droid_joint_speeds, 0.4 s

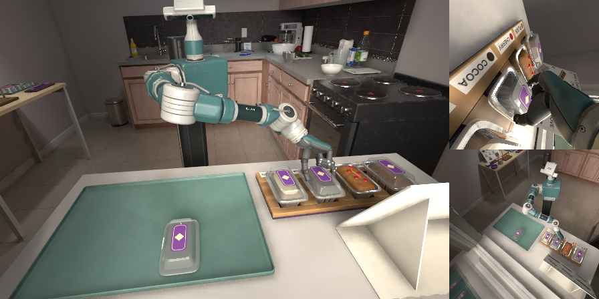R joints 94 8 -106 90 45 -50 27, 597 171 74, 52 -20 -83, 39 92 2, 47, tips 12 5 124, 13 89 125, 6 45 64, -10 43 57, -21 41 53. Torso joints 594. Base. Camera 989 -369 516, -78 40 -49, 48 88 -4

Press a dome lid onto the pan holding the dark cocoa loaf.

[-0.07, -0.01, -0.02, -0.04, -0.07, 0.03, 0.02, 0.66, 0.000, 0.000, 0.000, 0.000, 0.000, 0.000, 0.000, 0.000, 0.000, 0.000, 0.000, 0.000, 0.000, 0.000, 0.000, -0.001, 0.000, 0.000, 0.000]
